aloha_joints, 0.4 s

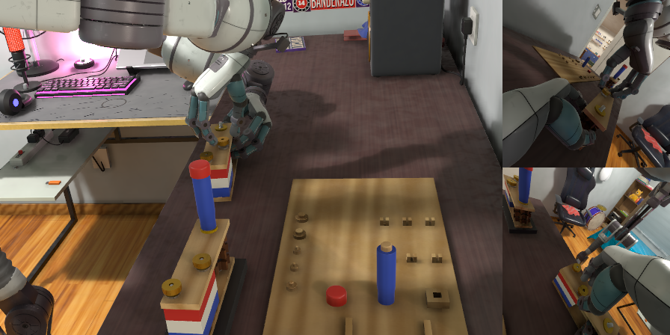R joints 91 6 -102 72 110 -101 -138, 581 95 122, -2 2 -100, -91 -42 1, 34, tips 21 31 154, 34 85 154, 9 85 154. L joints 54 45 -67 66 142 -74 -34, 581 199 44, -69 -61 -38, -67 74 1, 38, tips 21 -28 153, 30 -85 154, 6 -88 154. Torso joints 548. Base. Camera 666 -1069 634, -2 89 -46, 100 -2 -10
[0.944, 0.783, -1.162, 1.143, 2.475, -1.291, -0.591, 0.32, 0.021, -0.028, 0.153, 0.030, -0.085, 0.154, 0.006, -0.088, 0.154, 1.588, 0.097, -1.782, 1.254, 1.921, -1.768, -2.407, 0.28, 0.021, 0.031, 0.154, 0.034, 0.085, 0.154, 0.009, 0.085, 0.154, 0.548, 0.000, 0.000, 0.000]

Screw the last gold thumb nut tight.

[0.943, 0.784, -1.162, 1.146, 2.474, -1.288, -0.591, 0.20, 0.021, -0.038, 0.151, 0.029, -0.079, 0.153, 0.006, -0.083, 0.152, 1.590, 0.063, -1.814, 1.252, 1.849, -1.808, -2.537, 0.28, 0.021, 0.031, 0.154, 0.034, 0.085, 0.155, 0.009, 0.085, 0.155, 0.548, 0.000, 0.000, 0.000]
